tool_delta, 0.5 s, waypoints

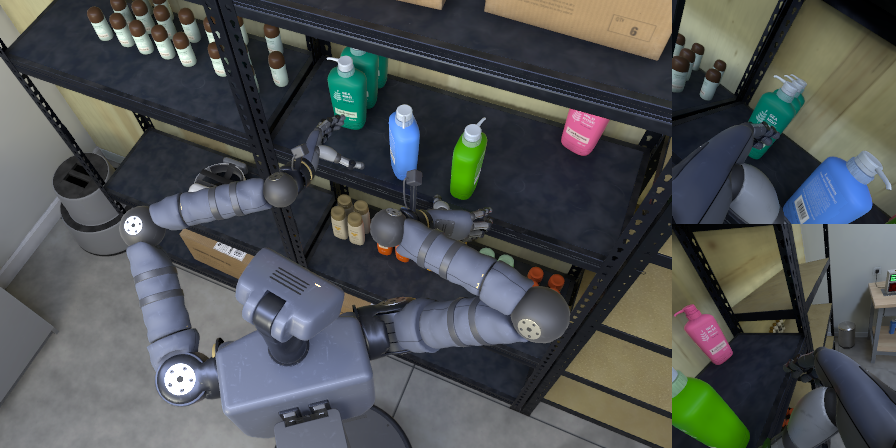R 172 1138 692, 29 63 72, 92 0 -38, 94, tips 15 -8 124, 21 102 126, 4 101 125, -13 102 122, -27 99 105. L -60 1129 871, 89 35 29, 30 2 -95, 96, tips 16 22 118, 21 -116 118, 4 -116 120, -12 -117 116, -28 -113 96. Camera 1288, -7 86 50, 100 8 0

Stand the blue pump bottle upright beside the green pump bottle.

done
